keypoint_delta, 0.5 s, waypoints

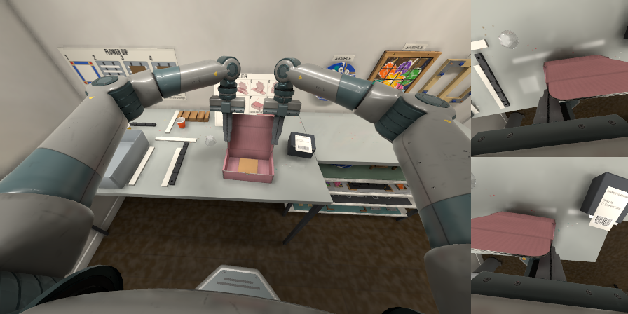R 163 445 484, -3 97 -25, 99 0 -12, 2. L -34 446 506, -3 97 -25, 99 0 -10, 2. Base. Camera 1417, 0 75 66, 100 0 0

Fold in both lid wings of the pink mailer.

R483540389519500622509500622 L494541388508498626516498622 B500500500
